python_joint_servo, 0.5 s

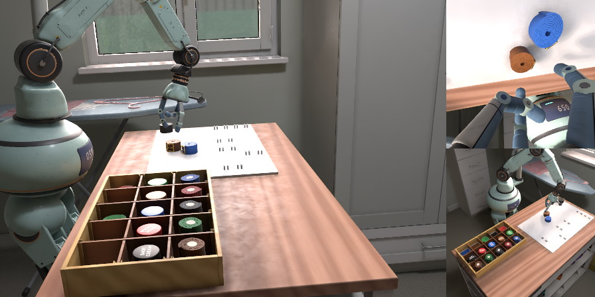R joints -28 38 107 -4 51 153, 345 183 98, -31 -18 -93, -49 -81 32, 56, tips 0 28 103, 60 35 147, -8 5 147. Torso joints 314. Base. Camera 441 -1333 475, 6 95 -30, 100 -8 -4
arm.servo_j([-0.482, 0.670, 1.867, -0.064, 0.896, 2.674])
arm.gripper.move(0.056)
arm.move_thumb(0.000, 0.028, 0.103)
arm.move_index(0.060, 0.035, 0.147)
arm.move_middle(-0.008, 0.005, 0.147)
torso.move(0.314)
base.move(0.000, 0.000, 0.000)

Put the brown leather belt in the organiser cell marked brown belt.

arm.servo_j([-0.504, 0.708, 1.839, -0.048, 0.882, 2.686])
arm.move_thumb(0.000, 0.028, 0.102)
